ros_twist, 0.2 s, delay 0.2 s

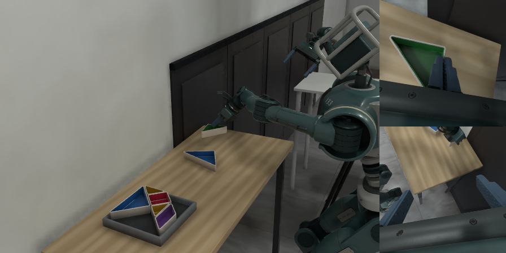R 315 -381 321, 51 54 -67, 86 -36 36, 110. L 627 -147 94, 68 2 -74, 3 -100 0, 3. Base. Camera 9 1542 841, 37 -84 -39, -92 -39 -3

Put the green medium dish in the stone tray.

right_twist: {linear: {x: 0.000, y: 0.000, z: 0.000}, angular: {x: 0.00, y: 0.00, z: 0.00}}
right_gripper: {position: 0.110}
left_twist: {linear: {x: 0.000, y: 0.000, z: 0.000}, angular: {x: 0.00, y: 0.00, z: 0.00}}
left_gripper: {position: 0.000}
cmd_vel: {linear: {x: 0.018, y: 0.152}, angular: {z: 0.00}}
